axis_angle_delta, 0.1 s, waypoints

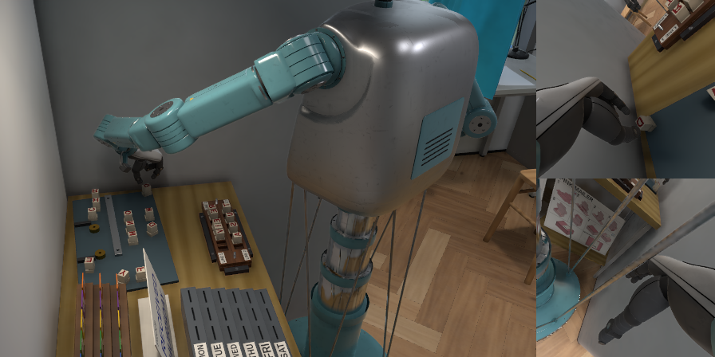R 161 -151 -5, -11 -10 -99, 76 63 -15, 96, tips 15 -12 123, 21 106 124, 4 106 125. L 513 307 65, 27 -3 -96, 12 99 0, 15, tips 16 -26 124, 15 -68 125, 7 -43 74. Base. Camera -578 987 869, 57 -63 -53, -71 -70 7

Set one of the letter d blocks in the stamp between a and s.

right position: 0.0 0.1 0.0; rotation: -0.04 0.63 -0.78 0.4
left position: 1.2 0.1 -0.5; rotation: 0.19 -0.79 0.58 1.8; thumb: -0.1 0.1 0.0; index: 0.0 0.0 0.0; middle: -0.1 0.0 -0.1
base: 0.0 0.0 0.0
